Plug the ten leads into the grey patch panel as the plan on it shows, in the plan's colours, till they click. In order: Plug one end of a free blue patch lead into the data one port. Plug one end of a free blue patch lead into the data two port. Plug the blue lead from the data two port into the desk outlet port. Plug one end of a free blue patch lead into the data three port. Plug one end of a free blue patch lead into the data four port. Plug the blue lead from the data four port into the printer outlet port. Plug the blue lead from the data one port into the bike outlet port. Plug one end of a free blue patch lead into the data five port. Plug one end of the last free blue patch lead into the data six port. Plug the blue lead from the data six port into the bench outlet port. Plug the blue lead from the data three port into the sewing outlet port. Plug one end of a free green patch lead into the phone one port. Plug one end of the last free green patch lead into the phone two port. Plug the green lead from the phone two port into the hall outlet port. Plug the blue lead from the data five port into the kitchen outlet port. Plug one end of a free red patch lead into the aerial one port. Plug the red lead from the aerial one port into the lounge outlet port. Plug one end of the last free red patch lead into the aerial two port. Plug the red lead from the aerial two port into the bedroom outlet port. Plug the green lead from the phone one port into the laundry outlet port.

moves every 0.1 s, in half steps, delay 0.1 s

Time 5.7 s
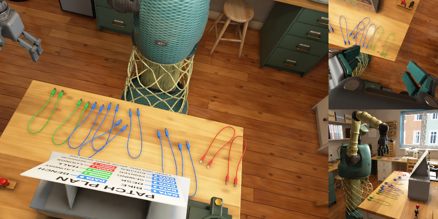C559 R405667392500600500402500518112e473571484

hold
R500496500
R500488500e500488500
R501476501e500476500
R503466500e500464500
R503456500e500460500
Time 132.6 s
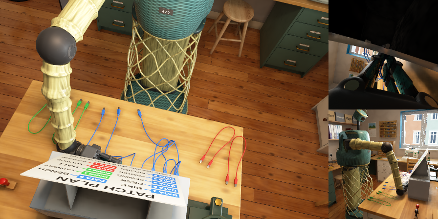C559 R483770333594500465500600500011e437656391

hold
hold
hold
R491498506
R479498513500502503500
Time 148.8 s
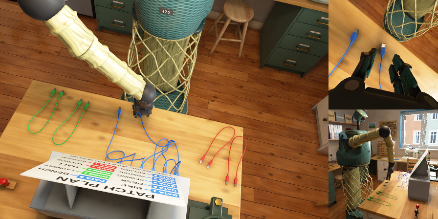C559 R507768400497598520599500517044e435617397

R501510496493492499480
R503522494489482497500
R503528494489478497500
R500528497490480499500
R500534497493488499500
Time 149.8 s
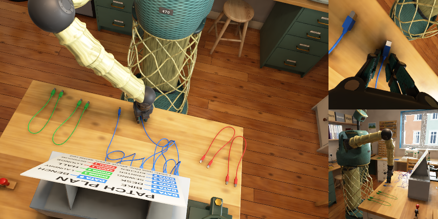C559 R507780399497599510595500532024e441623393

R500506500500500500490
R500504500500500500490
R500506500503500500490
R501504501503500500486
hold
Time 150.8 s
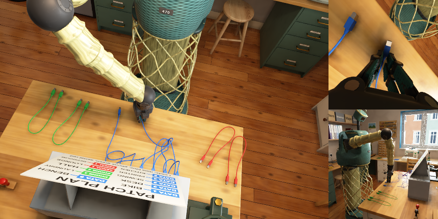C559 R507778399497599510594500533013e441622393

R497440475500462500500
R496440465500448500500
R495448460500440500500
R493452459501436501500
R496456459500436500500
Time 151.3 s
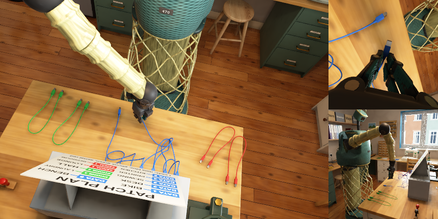C559 R505761389492599507567500574013e437609398

R496460459500438500500
R495462460499438501500
R496464462500438500500
R496466462500438500500
R493466462500438500500
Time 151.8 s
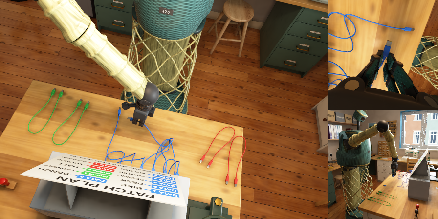C559 R504752379490599503521500598013e434605401

R495466460500436500500
R497468460500436500500
R496472459500438500500
R496472456500438500500
R495476455500438500500
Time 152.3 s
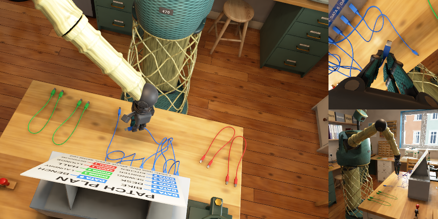C559 R503743367491599496457499590013e428602404

R495478452499436501500
R495482449499438499500
R495486446499440499500
R493490448500444500500
R496496453500452500500
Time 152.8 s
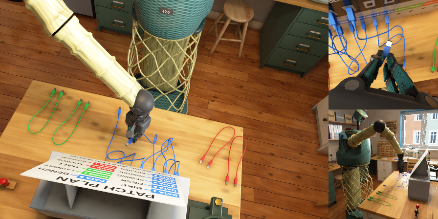C559 R501738353495600492415500552013e423606405

R500504460499458501500
R500512463497462500500
R499518462499466499500
R496522459500470500500
R493520462500478500500
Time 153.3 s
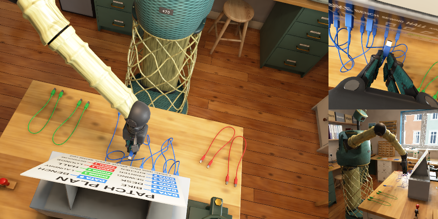C559 R500741344498600490403500523013e421612404

R496516470
R497510483
hold
hold
hold
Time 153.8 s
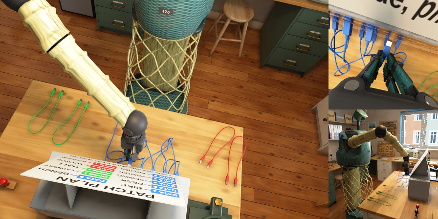C559 R499744338498599490401500516013e422617402

R500500494
R499500487
R499498484
R499498487
R499500490
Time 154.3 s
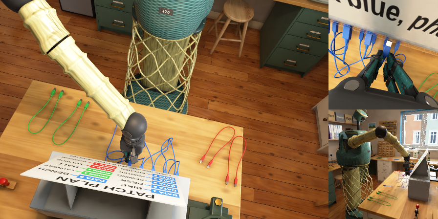C559 R499744335498599490401500516013e422617402

R499500490
hold
hold
hold
hold
R499500490
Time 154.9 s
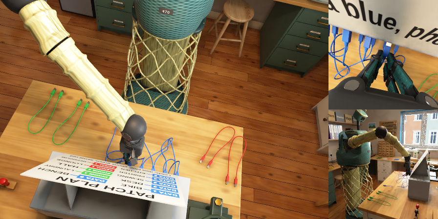C559 R499744334498600490401500516013e422618401

R499500484
R499500482
R497500480497498500500
hold
R499500487497500500500
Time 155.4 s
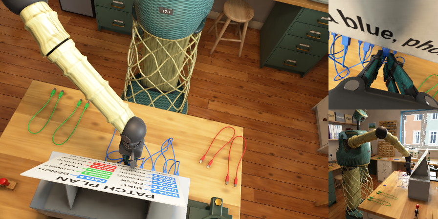C559 R498744332498600491401500515013e422619401

R500500494
R501500501
hold
hold
R501498501500500500517
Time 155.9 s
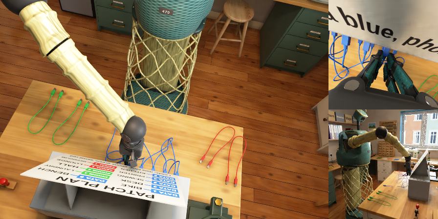C559 R498744332498599490401500516013e422619401

hold
hold
hold
R500498503
R501488504
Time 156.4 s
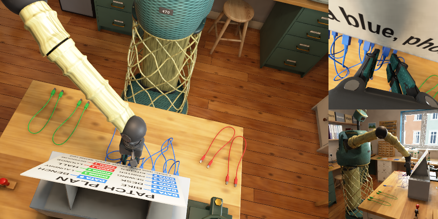C559 R499744332498599489401500516030e422618401

R501474510500502500500
R497458523500516500500
R488448534500534500500
R471454548499546501500e483440531
R456470558499554501500e476444535
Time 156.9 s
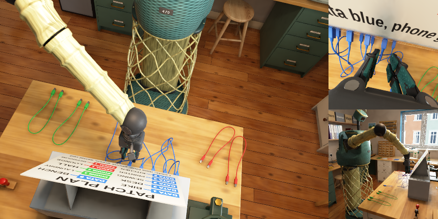C559 R497736337497599489404500528030e420611405

R446484562500560500500e471454537
R442492560500562500500
R442498558501562501500
R446498556501564501500
R447500555500564503500
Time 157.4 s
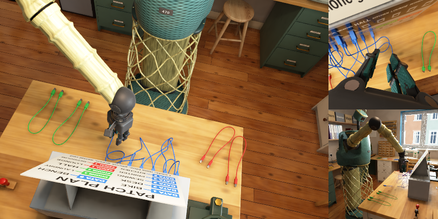C559 R482731354491599492437500578030e412597416

R447500552500564503500
R449500550501562501500
R449502550501562501500
R450502549500562503500
R453504549503562503514
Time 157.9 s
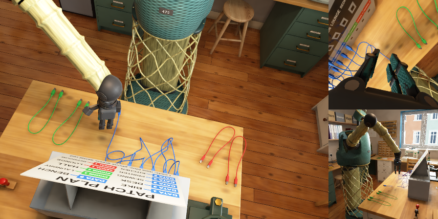C559 R469731367487599498486501599030e406593422

R453506549503564503500
R453508549501564501500e481486524
R453512546501562501500e480486525
R454514548503562503500e476496524
R456520546503562503500
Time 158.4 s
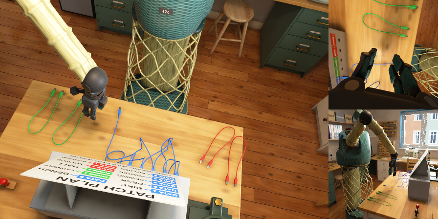C559 R456733380487599506544500590044e400589430

R454524545501562501500
R456530546501562501500
R456534546501564501500
R459540544501562501500
R459544544501562501500
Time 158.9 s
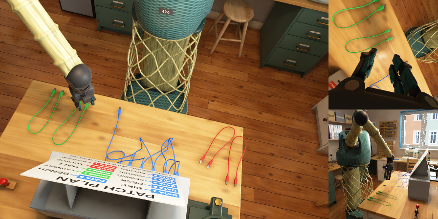C559 R444740393492599514587500550044e392591436

R459550544504562501500
R459554544503562500500
R459560544501558501500
R461560541501554501500e480528505
R471558531500546500500e487528498
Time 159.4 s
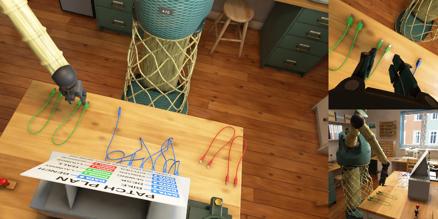C559 R432755405501598518600500494044e383598441

R480554520500536500500
R490540510500520500500
R499526504500508500500
R501514501
hold
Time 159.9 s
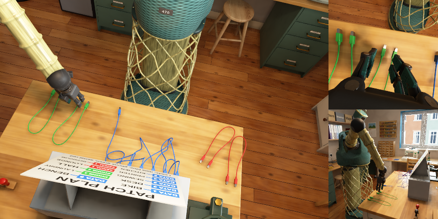C559 R427768410507598518594500467044e381606439

hold
hold
R500520500500498500480
R499540499500494500500
R499548499
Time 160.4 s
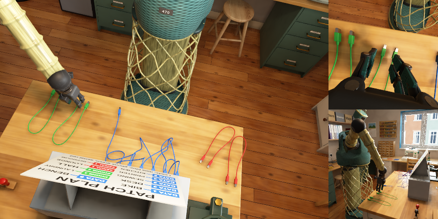C559 R427770409507598518595500467043e382607437

R500542500
R500530500
R500518500
R501510501
hold
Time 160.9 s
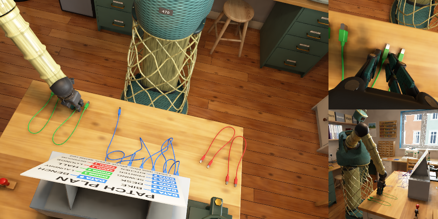C559 R427779409506598518595500470024e383614432

hold
R501504501501500499490
R501504501501500499490
R501506501501500499490
R503504500500500500485
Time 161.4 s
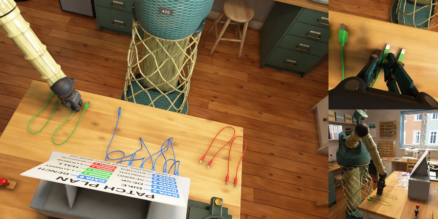C559 R427779409506598518595500469015e383614432

hold
hold
R501496501
R503482500
R504466493501494501500
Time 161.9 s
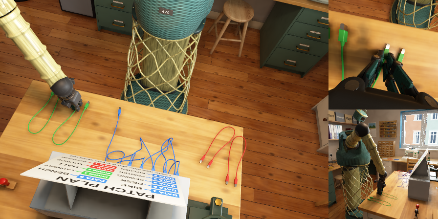C559 R427779409506598518595500469011e383614432

R506454483503482509500
R507454468503466517500
R512460455504452524500
R515466446503444528500
R516474445498442530500
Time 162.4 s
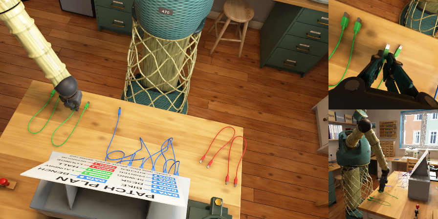C559 R429768401488597519599513498011e399602422

R515478446494442528500
R513480448491440528500
R513480451490440527500
R515482452486442525500
R517484452481442524500
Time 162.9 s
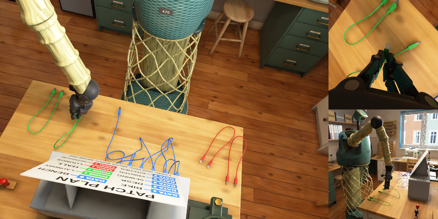C559 R432763389460592501583536542011e423596410

R519486453481440521500
R519488453480440520500
R519488453476440515500
R520490455473442513500
R523492458472440511500
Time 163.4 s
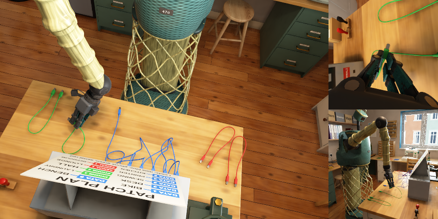C559 R437759376454579461542559569011e435596405

R524494459472440508500
R527494459470440504500
R530496459469440500500e446540505
R530498462469440497500
R533500465472440494500
